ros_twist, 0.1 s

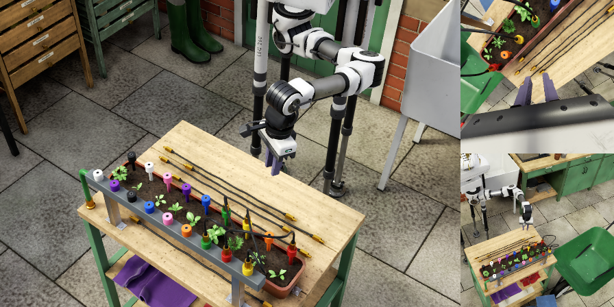R 783 155 1099, 7 -5 -100, -64 -77 0, 23. Base. Camera 1743 504 2199, -63 -30 -72, -43 90 -1

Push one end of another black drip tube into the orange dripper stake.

twist: {linear: {x: -0.031, y: 0.168, z: -0.137}, angular: {x: 0.50, y: 0.42, z: -0.96}}
gripper: {position: 0.023}
cmd_vel: {linear: {x: 0.000, y: 0.000}, angular: {z: 0.00}}
